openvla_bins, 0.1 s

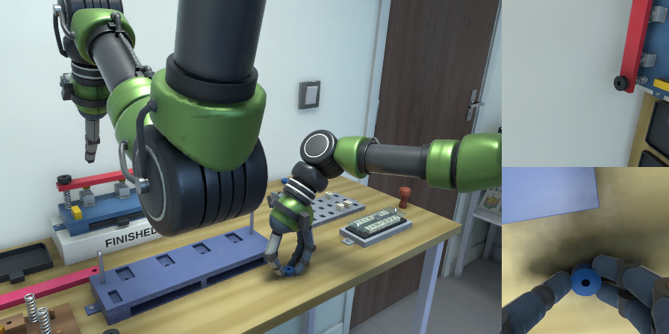R 75 198 789, -2 94 33, 86 -16 49, 16, tips 0 -19 146, 12 14 148, -12 15 148. L -316 -91 736, -49 28 82, 30 94 -14, 126, tips 0 75 145, 12 -74 147, -12 -74 147. Base. Camera 471, 2 -94 -34

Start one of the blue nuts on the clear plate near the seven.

128 120 125 128 128 128 1 128 133 126 128 125 127 128 125 127 128 128 128 128 128 128 255 128 128 128 128 128 128 128 128 128 128 128 128
